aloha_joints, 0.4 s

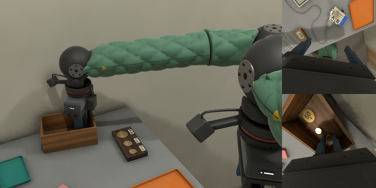R joints 90 14 -96 33 -86 84 -161, 1106 -217 33, 3 0 -100, 0 -100 0, 23. L joints 102 43 -87 111 102 -97 68, 707 142 235, 0 0 -100, 0 -100 0, 110. Torso joints 500. Camera 803 497 619, 15 -84 -53, -98 -18 1
[1.783, 0.758, -1.518, 1.936, 1.778, -1.698, 1.194, 1.00, 1.565, 0.250, -1.677, 0.574, -1.498, 1.468, -2.815, 0.21, 0.500]

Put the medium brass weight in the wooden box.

[1.783, 0.759, -1.518, 1.937, 1.778, -1.698, 1.195, 1.00, 1.553, 0.248, -1.678, 0.570, -1.501, 1.455, -2.818, 0.00, 0.500]
